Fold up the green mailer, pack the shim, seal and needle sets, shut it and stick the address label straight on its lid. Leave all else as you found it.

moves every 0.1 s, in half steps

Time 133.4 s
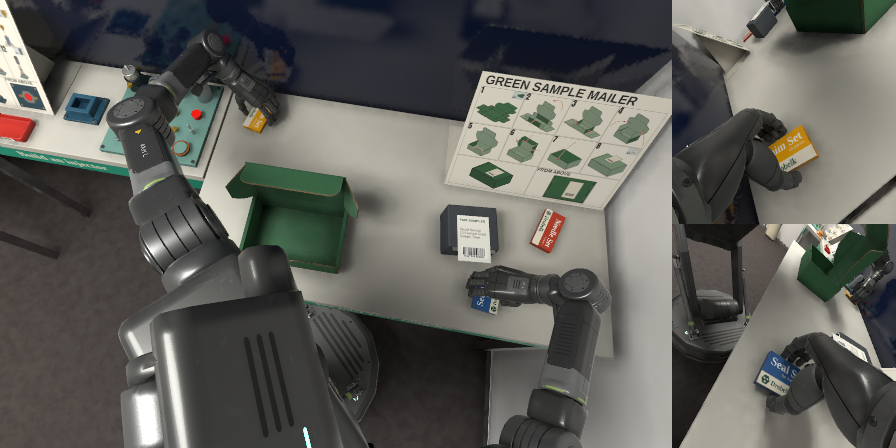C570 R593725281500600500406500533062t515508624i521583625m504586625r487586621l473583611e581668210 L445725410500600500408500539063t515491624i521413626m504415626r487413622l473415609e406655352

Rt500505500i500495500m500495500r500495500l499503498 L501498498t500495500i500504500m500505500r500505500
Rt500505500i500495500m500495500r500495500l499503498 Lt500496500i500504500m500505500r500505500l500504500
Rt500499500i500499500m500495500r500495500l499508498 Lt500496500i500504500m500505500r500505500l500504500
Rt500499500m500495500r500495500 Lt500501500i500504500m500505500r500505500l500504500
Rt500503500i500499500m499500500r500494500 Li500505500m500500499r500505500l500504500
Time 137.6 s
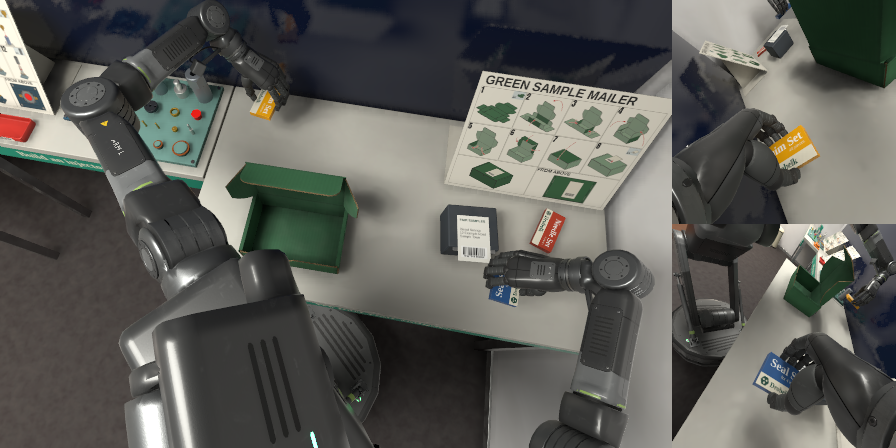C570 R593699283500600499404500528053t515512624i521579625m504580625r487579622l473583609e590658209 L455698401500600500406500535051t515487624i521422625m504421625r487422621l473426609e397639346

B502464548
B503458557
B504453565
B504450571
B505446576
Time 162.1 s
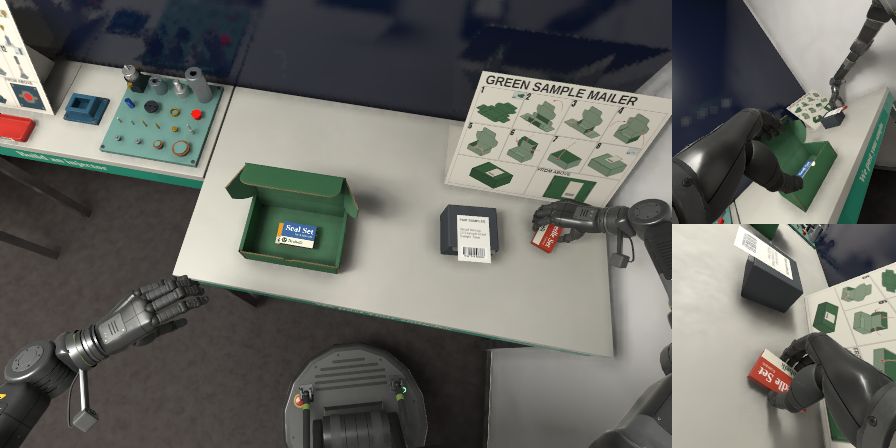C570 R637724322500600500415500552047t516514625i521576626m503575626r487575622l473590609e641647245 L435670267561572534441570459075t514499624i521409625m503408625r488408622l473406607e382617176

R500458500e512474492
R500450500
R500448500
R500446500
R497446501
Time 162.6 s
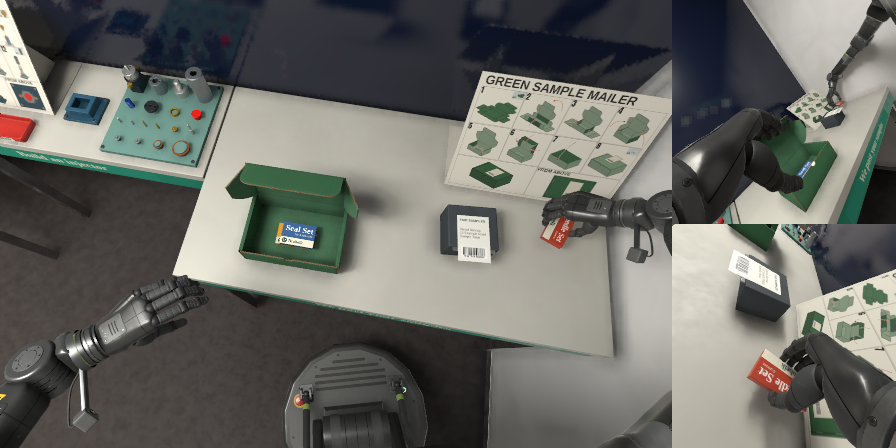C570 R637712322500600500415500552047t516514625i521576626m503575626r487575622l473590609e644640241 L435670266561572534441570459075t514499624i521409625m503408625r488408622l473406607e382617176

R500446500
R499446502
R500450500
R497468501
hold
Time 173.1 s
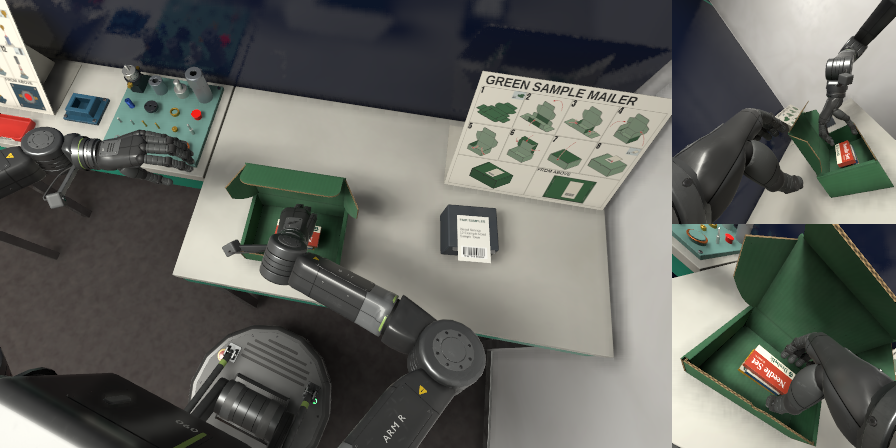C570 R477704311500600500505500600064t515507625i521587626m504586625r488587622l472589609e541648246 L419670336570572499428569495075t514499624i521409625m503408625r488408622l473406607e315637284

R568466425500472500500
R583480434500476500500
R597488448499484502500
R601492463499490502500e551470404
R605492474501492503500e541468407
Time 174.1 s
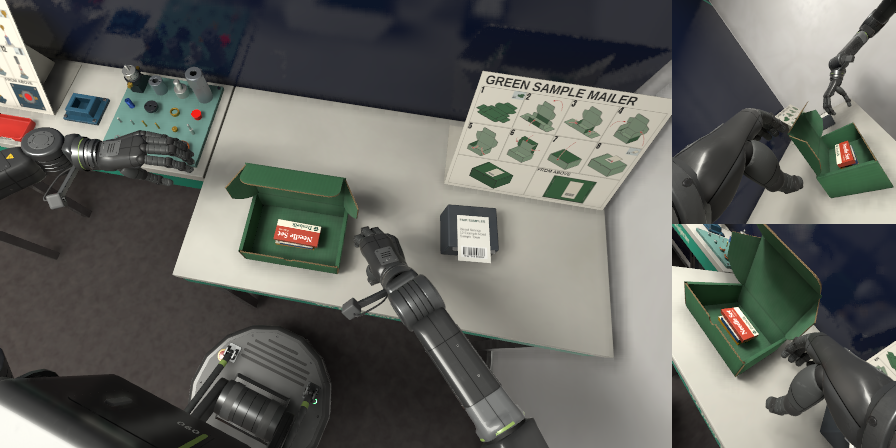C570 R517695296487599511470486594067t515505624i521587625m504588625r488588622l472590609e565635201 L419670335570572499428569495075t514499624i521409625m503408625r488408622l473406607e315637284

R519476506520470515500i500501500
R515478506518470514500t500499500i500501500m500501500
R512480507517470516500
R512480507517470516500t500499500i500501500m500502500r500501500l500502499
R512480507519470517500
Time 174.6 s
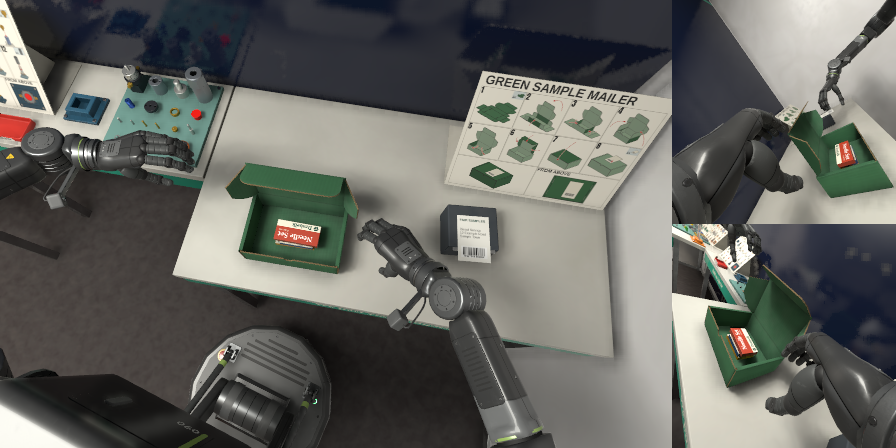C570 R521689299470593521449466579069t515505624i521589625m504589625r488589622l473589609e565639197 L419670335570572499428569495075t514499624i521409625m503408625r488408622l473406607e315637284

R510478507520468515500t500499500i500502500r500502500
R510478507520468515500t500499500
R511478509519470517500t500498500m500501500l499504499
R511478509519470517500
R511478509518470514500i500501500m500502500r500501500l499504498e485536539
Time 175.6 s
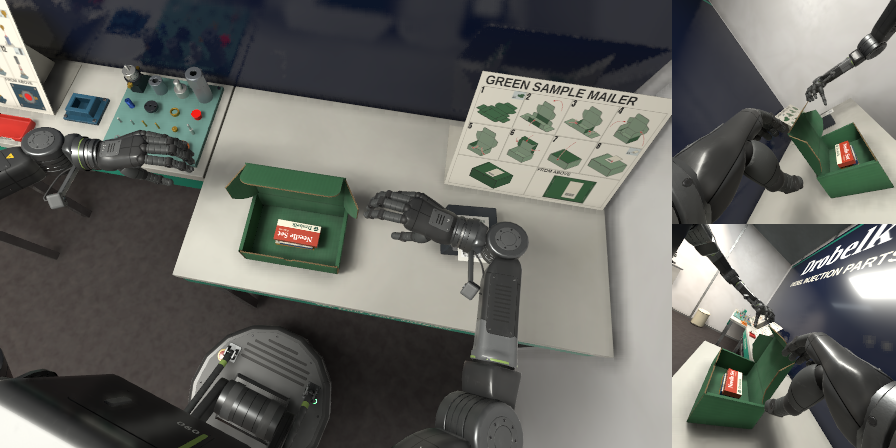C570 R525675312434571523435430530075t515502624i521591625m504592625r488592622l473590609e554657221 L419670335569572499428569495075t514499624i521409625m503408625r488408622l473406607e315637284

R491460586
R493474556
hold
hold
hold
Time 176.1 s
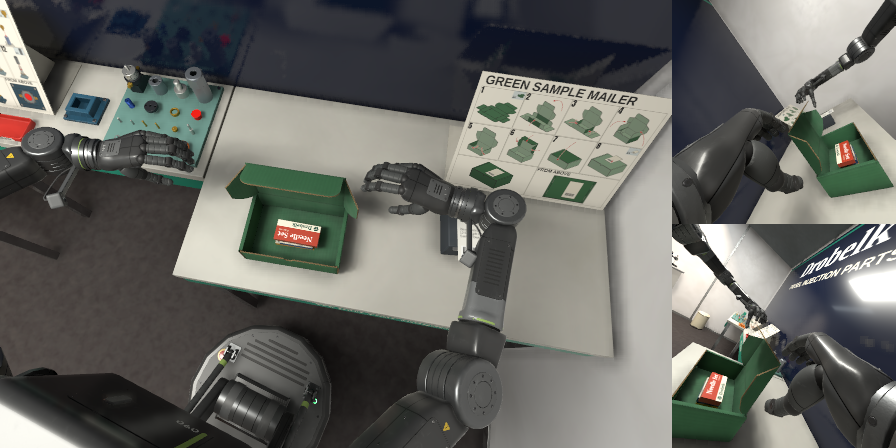C570 R524671322434571522435430529075t515502624i521591625m504592625r488592622l473590609e547653236 L419670335570572499428569495075t514499624i521409625m503408625r488408622l473406607e315637284

hold
R500498500
R481500503 L524500500
R449502506 L568502499
R429506508 L599504498
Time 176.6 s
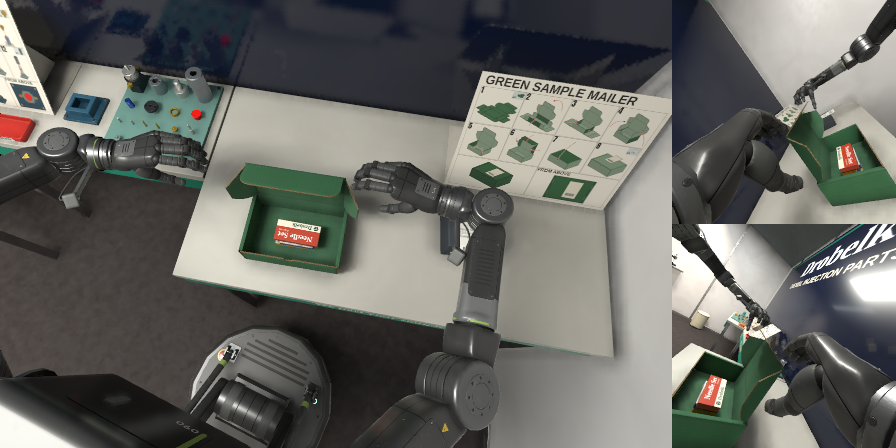C570 R517671323434572522435430529075t515502624i521591625m504592625r488592622l473590609e547655235 L428671336570572499428569495075t514499624i521409625m503408625r488408622l473406607e318640288

R429506508e498516495 L608504497
R438504508500500500500 L605502496500500500500
R450502504 L593502493
R460502502 L574502491
R469500502 L552502490
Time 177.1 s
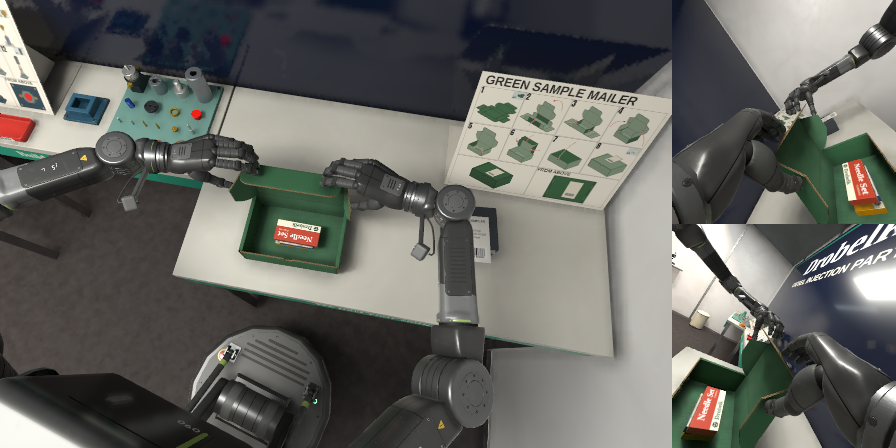C570 R503673326434572522434431529075t515501624i521591625m504592625r488592622l473590609e546658235 L452673335569572498428569495076t514499624i521409625m503408625r488408622l473406607e333647300

R471500501 L540502489t501499500
R472502503 L534502491
R479510493502498501500t501500500i500501500m500501500r500501500l499504499 L524510484501502498500t501499500i500499500r500499500
R486522477501496503500t501500500 L510522472500504496500
R493528462500492504500t500499500i500501500r500501500 L497528462500508496500i500499500r500499500l500499500
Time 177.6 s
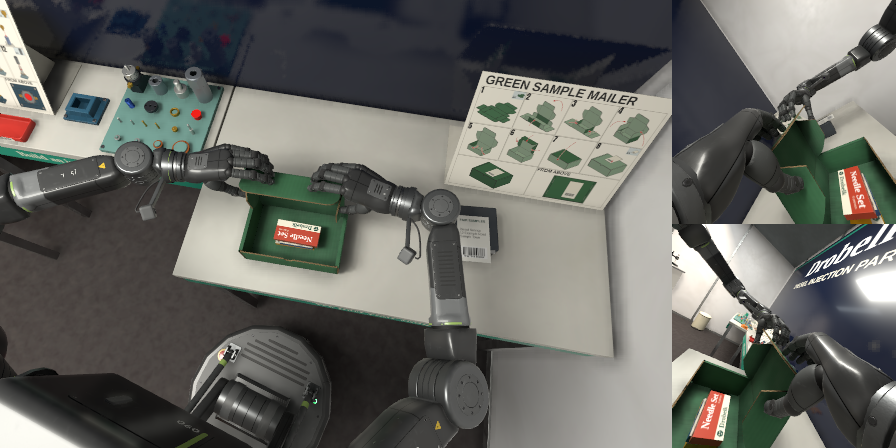C570 R497675324433571521434430528077t515500624i521593625m504592625r488593622l472593608e545661234 L458675331570571497429570496077t515500624i521407625m503408625r488407622l473406607e337650303

R494530458502488505500e504516480 L493530460500512496500
R493530460503482503500i500501500m500501500r500501500l500501499 L493530460500516496500t501500500i501499500m501499500r500499500
R495530463501476503500i500501501 L495532461500522496500
R493530466499472502500m500501500r500502500l500502499 L496532465499530497500t501501501i500499500m500499501r500498500l500499499
R492532473499468502500r500501500l500499501 L498532471500534500500
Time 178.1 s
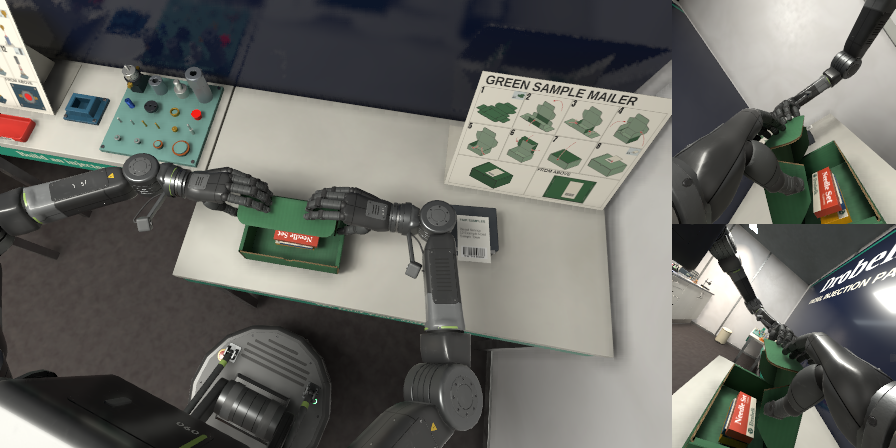C570 R496684313428568508433427513081t515499624i521595626m504596625r488597622l472596606e544665233 L456684320571568483433573510082t515502624i521406625m505404625r488404621l473407608e338657300

R491534476498466499500t501500501i500501500m500501501l501499501 L500534474499534502500t501500501i500499500m499500501l499497499
R492534479499464497500r500499500l500501500 L501536477500534504500i500499500r500501500
R492536479501466494500t500500501m499500501r500499500l500503499 L501536478502534505500t500499500i500498500m499500500r500500501
R492536479500466491500 L501536478501534507500i500499500m499501500r500499500
R494528484499474493500t499505500i500499500m499498500l500497501 L503528484501526507500t499497500i500503500r500505500l500503501
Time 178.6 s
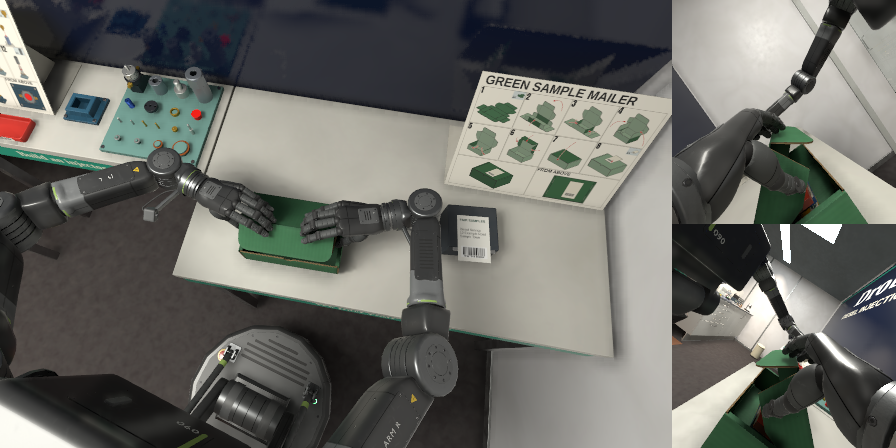C570 R494693306430570486430429491086t515496625i521595626m505598625r487597621l472597606e535664244 L456693313561570463437571532086t516504624i521404625m505402625r487403622l472403606e347660304

R497514492499486497500t500508501i500497500m499497500r500499500 L501514492t499492501i500505500m499502500r500507500l500504502
Lr500506500
Rm499496500r501498500 Lt500492501i500504500m499504500r501506500l500503501
R498498499499500497500t500504500i500499500r501497501 Lr501506500
Rm499496500l500499501 Lt500496500
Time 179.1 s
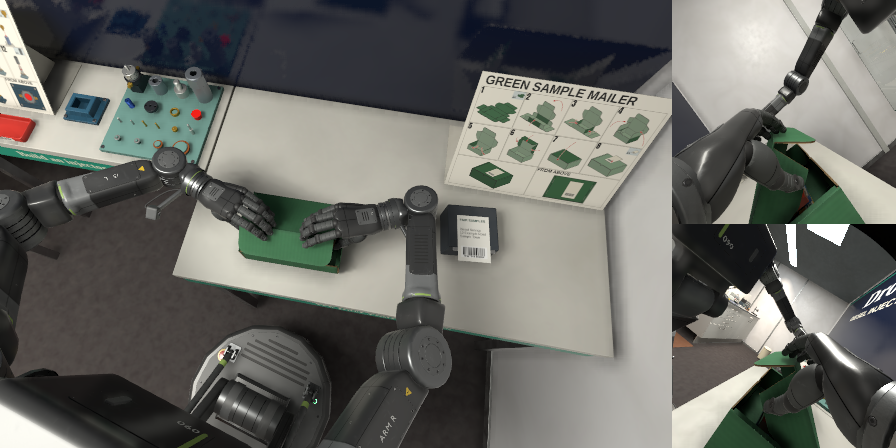C570 R494694305431571483430429489079t516501625i521593626m505597625r487596621l472593608e532664246 L455694312559571461438570534078t515499625i521410625m505403625r487406621l472409608e349661305

Ri500499500 Lt500498500i500499500
Rt499504500i500498500r500499500l500498501 Lt499500500m499502500
Rm499496500 Li500498500
Rt499503500i500499500 Lt500501500
Rt500502500l500499500
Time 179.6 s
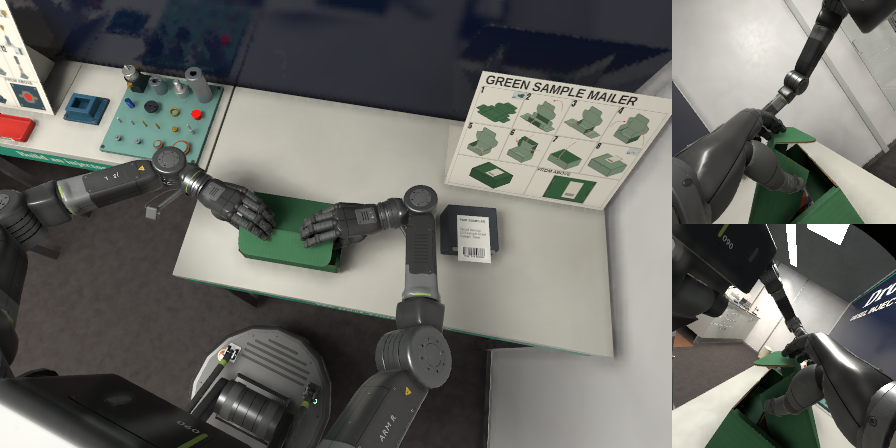C570 R494694305432571483430430489077t515502625i521591626m505596625r487596622l472591609e532664247 L455694312559571461437570534080t516501625i521409625m505403625r487407621l472409608e349661305

R506490496501504498500t500501500m499498500 Li500499500
R524474491500514496500t500501500m500499500r501500500l500501500 L496500500
R534464487499524493500t500499500i500501500m500501500r500501500l500501500e562492444 L494500499
R521470487498530490500l500501500e561494431 Lt498500500
R506478487498536490500i500503500m500499500r500499500l500504498e556500426
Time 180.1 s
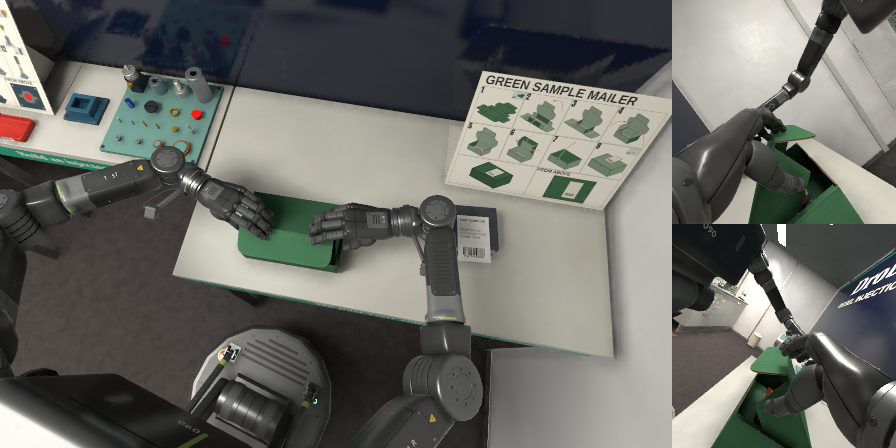C570 R499689304434575493425434501078t515501625i521591626m505596625r487596622l472592608e543662236 L455694312559571461437570534082t516502625i521408625m505402625r487408621l472409608e348660305

R497484488498536490500t500499500i500503500r500499500
R497484488498536490500m499498500
R496486489498536490500
R498484490498538490500r500499500l499503499
R498484490496538489500t500506500i500497500m500498500
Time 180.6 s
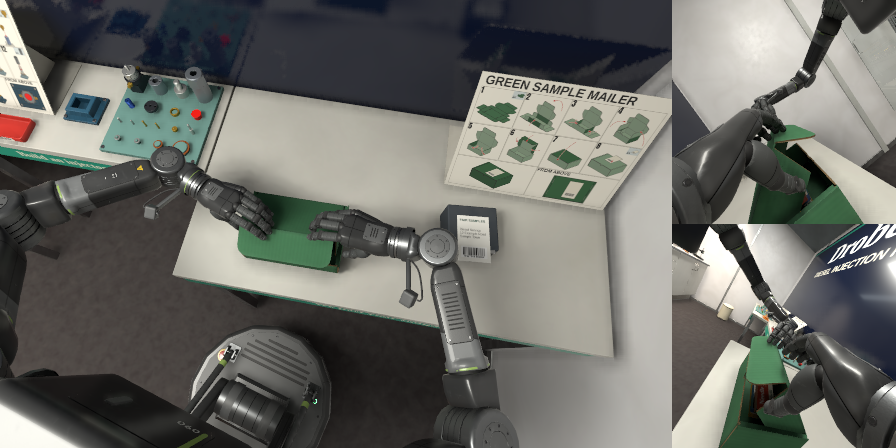C570 R498685302443581512424442529079t515500625i521594626m504594625r487595622l473593608e554662217 L455694312559571461437570533082t516502625i521408625m505402625r487409621l472409608e348660305

R496484489499536488500t499500500i500501500m500499500r500499500
R495486491499536488500t500508500i500496500m500497500r500499500e526468450
R495486491496536489500t500498499i500500499m500499500r500499500l500499500
R497484492496536489500l500499500
R494486493497536488500t500496500i500501500r500499500
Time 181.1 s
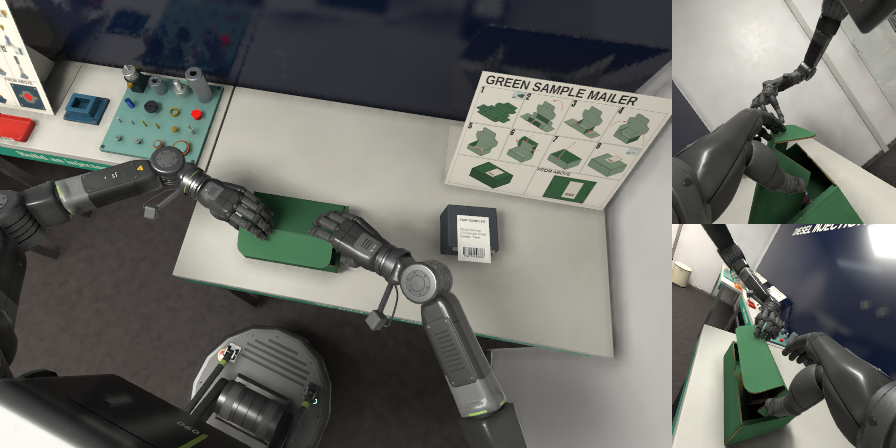C570 R498682301458587526433451555074t515503624i521592625m504592625r488594622l472594607e560653204 L455694312559571461437570534082t516503625i521408625m505402625r487409621l472409608e348660305

R492486494497538488500
R488488497495534491500
R487490499495526496500
R489494500495520496500
R489496500495518496500
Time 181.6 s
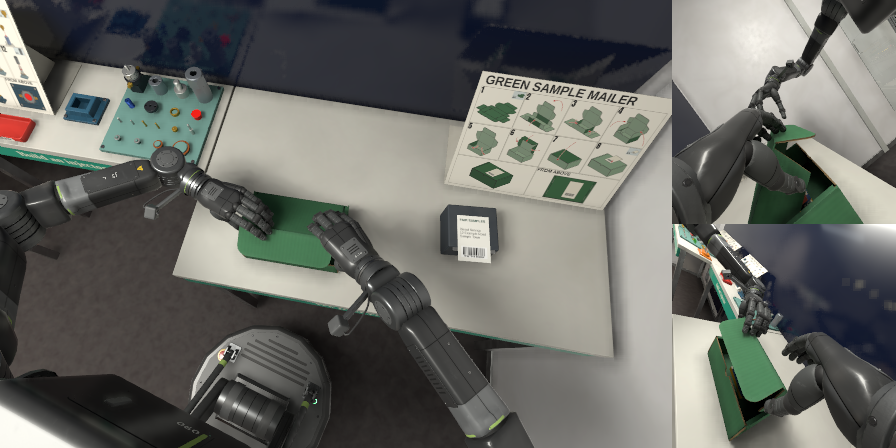C570 R496680300474591532448459575076t515501625i521592625m504592625r488593622l472594607e563644202 L455694312559571461437570534082t516503625i521408625m505402625r487409621l472409608e348660305

R487496501493522495500i500499500m500499500
R480498502490528493500t500505500i500497500m500498500
R473496506487534494500t499500500i500499500m500499500
R471496511487536494500t500499500i500501500m500501500l501498501
R470498513485536495500
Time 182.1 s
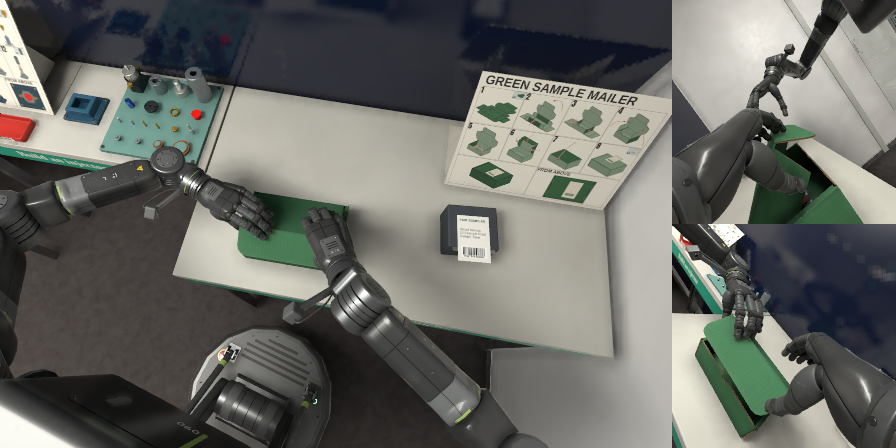C570 R490680302487595527469470590074t515502625i521591625m504591625r488593622l473593607e561648210 L455694312559571461437570534082t516503625i521408625m505402625r487409621l472409608e348660305

R468498512485536495500m500501500e475512572
R467498512485534495500l500501500e470506579
R467500512485534495500
R467502510483534495500
R467502510483536495500
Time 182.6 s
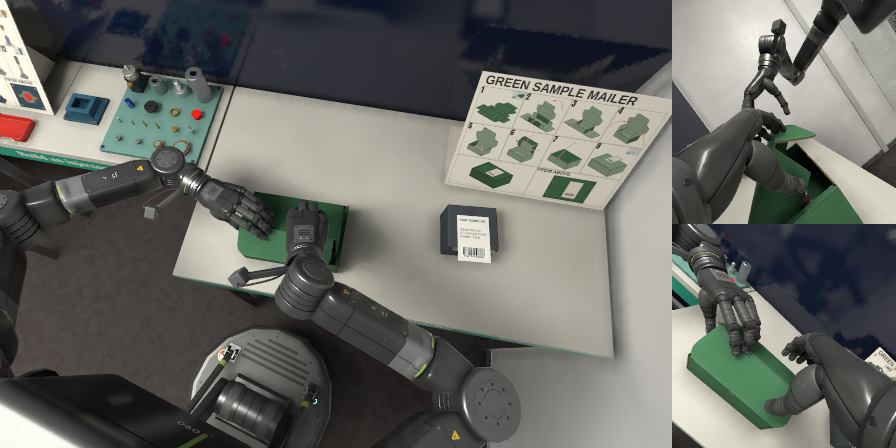C570 R482680305497599515499485599075t515502625i521592625m504592625r488593622l473594607e552651231 L455694312559571461437570534082t516503625i521408625m505402625r487409621l472409608e348661305

R469516511485532495500
R475544511488526497500
R485558509495518498500t500502500i500498500m500498500r500498500l500498501
R494544499503510497500t500506500i500496500
R499520493512502499500t500499500i500499500m500499500r500499500l500499500
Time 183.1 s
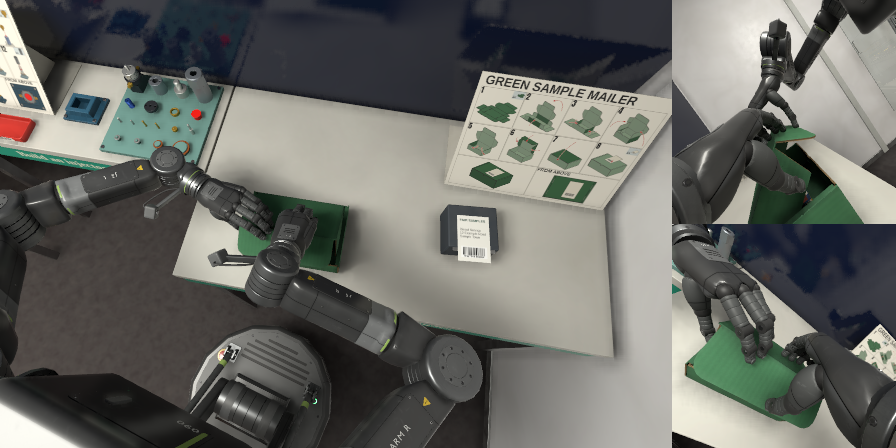C570 R477690307502599510517490598070t515505625i521589625m504590625r488591622l473592608e542656241 L455694312559571461437570534082t516503625i521408625m505402625r487409621l472409608e348661305

R500512491514498497500t500502500i500498500m500497500r500497500l500498501e506508487
R501512494512500499500t500511500i500494500m500496500
Rt500511500r500493500l499496500
Rt500506500i500496500r500494500l500495500
Rt500503500i500495500m500496500r500493500l500494500
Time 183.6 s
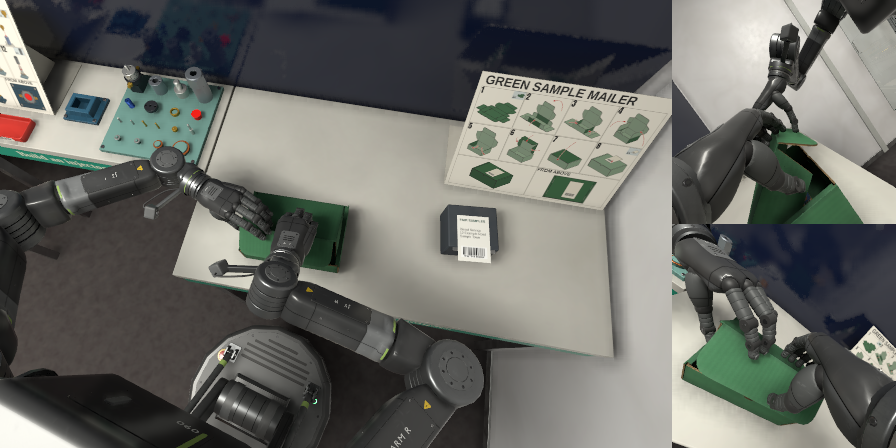C570 R477692307503599517517483597062t515511625i521587625m504588625r488585622l473585609e543658239 L454694312559571461437570534082t516503624i521408625m505403625r487411621l472409608e348660305

Rt500503500i500494500m500496500r500495500l500496500
Rm500496500r500499500 L495488502501500503500
Rt501504500i500495500m500496500l500498500 L480470515505496509500
Ri500495500r500499500 L475460528507492518500t499498500i500499500l500501501
Rt500503500i500496500r500499500l500498500 L487472534510488526500t500499500i500498500m500499500r500497500l500499500
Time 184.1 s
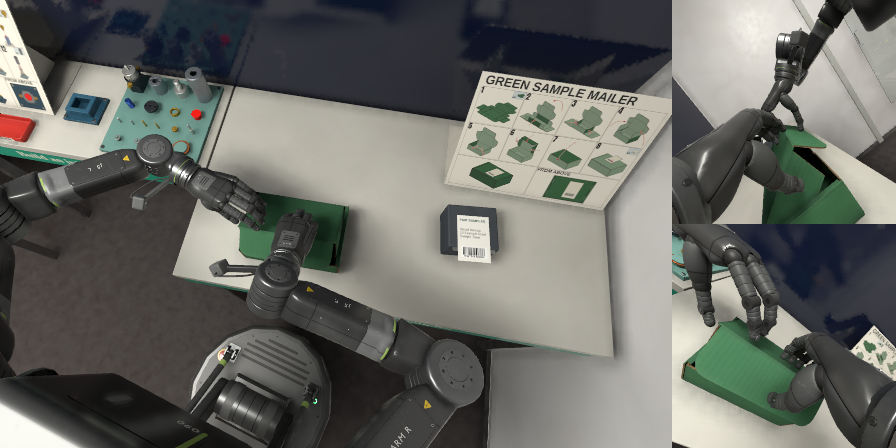C570 R477692307503599517517483597057t515512625i521584625m504585625r488582622l473581609e543658239 L450689317553578466429562533080t515502625i521408625m504405625r488411621l472409609e345655306

Rt500501500i500497500 L504486537511484529500t500501500i500496500r500494500l500495498
Rt500499500i500498500 L511492540512484532500t500502500i500496500m500498500r500492500l500493497
Rm500499500 L511492540512484532500t500502500i500496500
Rt500498500i500499500 L512492538513484530500i500498500
L512492538513484530500t500501500m500499500
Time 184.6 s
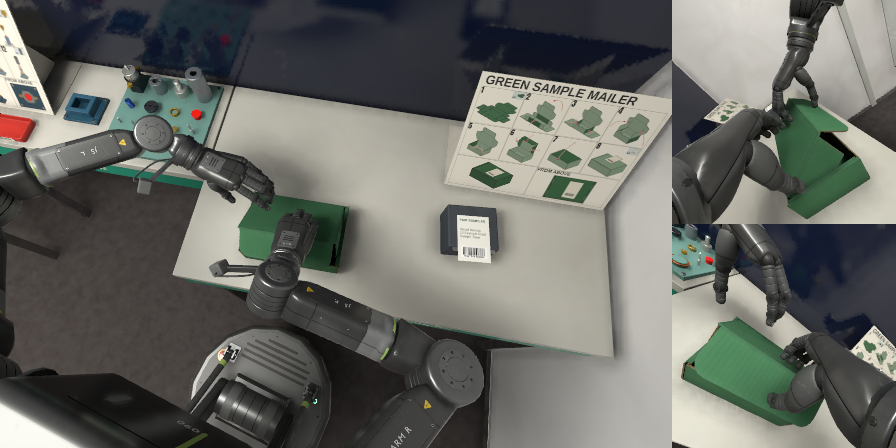C570 R477692307503599517517483597058t515511625i521584625m504584625r488582622l473580609e543658239 L452688329533593483411536527086t515504625i521402625m504403625r487402621l473404607e348643311

L513492541514484532500r500499500l500497499
L515494541514484532500t500501500i500499500m500498500r500498500
L519498541513484530500e547448523
L527506542513484530500t500503500i500497500m500497500r500497500l500497498e558456521
Rt500499500 L542518544510486526500e574474519
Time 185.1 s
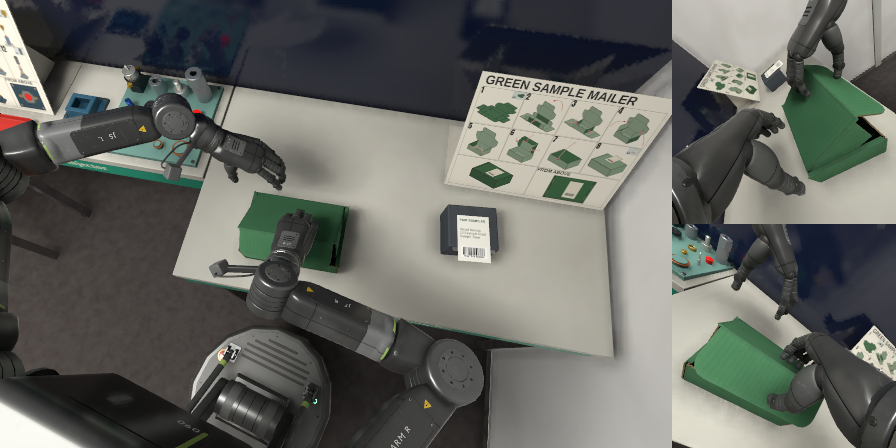C570 R477692307503599516517483597058t515510625i521584625m504584625r488582622l473580609e543658239 L456689340509600496402509517090t515506625i521401625m504401625r487400621l473401605e360631316

L555530539509490519500t500504499i500496500m500496500r500496500l499496498
L560542528m500496500r500496500l500499500
L559550519t501504499i500497499m500496500r500496500l500499499
L557558514i500497499m500497500r500497500l500498499
L550570506m500498500r500498500
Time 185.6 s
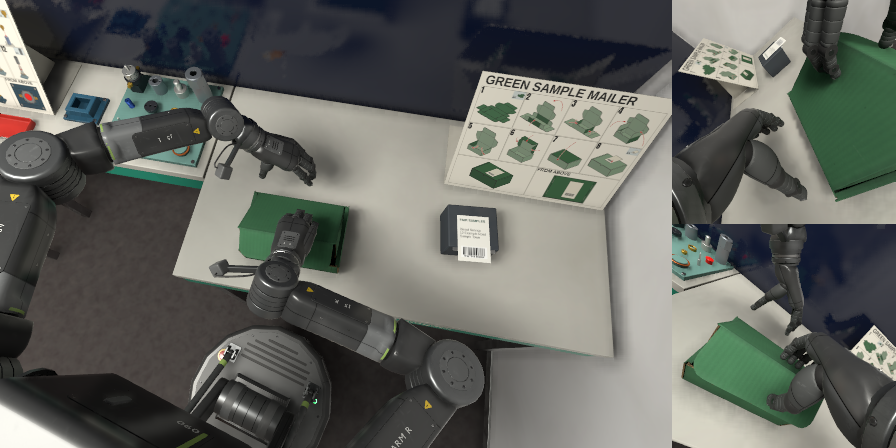C570 R477692307503599516517483597059t515510625i521583625m504584625r488582622l473580609e543658239 L472703349500600499401500512096t515512623i521395624m504395625r487394622l472398604e381635319

L533586495t500501500
L516584483
L504556471
L498524469
L497506481
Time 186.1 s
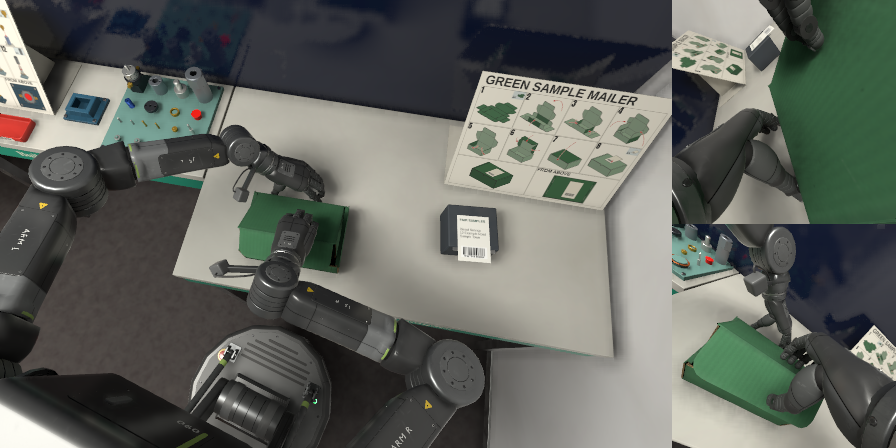C570 R477692307503599516517483597059t515509625i521583625m504584625r488582622l473580609e543658239 L475718344500600500401500513096t515512623i521394624m504394625r487393622l472396602e386644317

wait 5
L498496499
hold
hold
hold
R499504497515500496500
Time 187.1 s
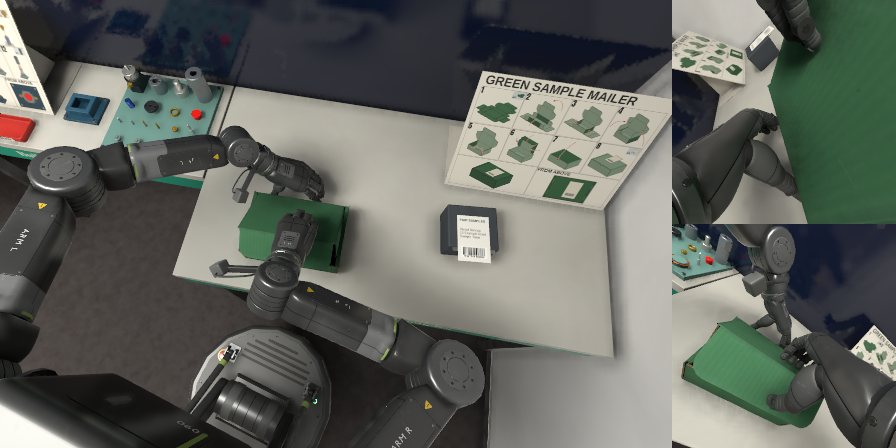C570 R477692307503599516517483597059t515509625i521583625m504584625r488582622l473580609e543658239 L475718344500600500401500513096t515512623i521394624m504394625r487393622l472396602e386644317

R499510497528500495500
R499512497535500496500t500499500i500501500m500501500r500501500l500501500 L499498497
R498512499536500494500t500500499i500499500m500499500r499500500l500504500
R500512500536500494500t500507500i500496500m500498500r500496500l500499500
R500512500533500495500l500498500e500528480
